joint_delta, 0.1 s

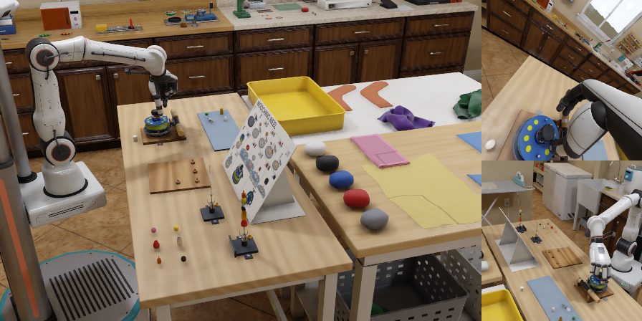R joints 3 -4 112 20 68 -96, 534 106 124, 2 0 -100, 54 84 1, 66, tips 15 15 177, 33 102 178, 9 103 178, -14 57 94, -30 56 85. Torso joints 383. Base. Camera -266 -1876 999, 45 75 -48, 85 -53 -2

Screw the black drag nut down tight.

R509492508500505490501t505503500m500500500r500500500l500500500
